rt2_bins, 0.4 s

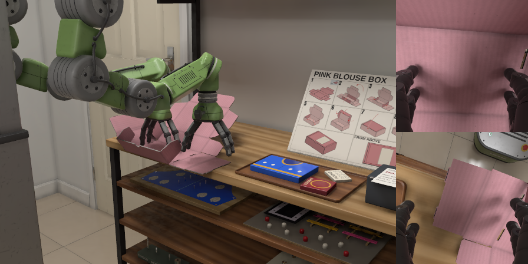R 487 -196 834, -5 -4 -100, -35 94 -2, 126, tips 18 -74 147, 18 74 146, -18 74 146, -18 -74 147. L 486 24 807, -1 0 -100, -2 100 0, 120, tips 18 67 149, 18 -69 149, -18 -71 148, -18 73 147. Base. Camera -516 -1045 1266, 72 64 -28, 66 -75 -1

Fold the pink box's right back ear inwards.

0 126 113 138 116 115 78 0 128 128 128 128 128 128 128 128 128 128 128 128 117 129 108 128 128 128 0 128 131 127 128 125 126 128 128 128 128 128 128 128 128 128
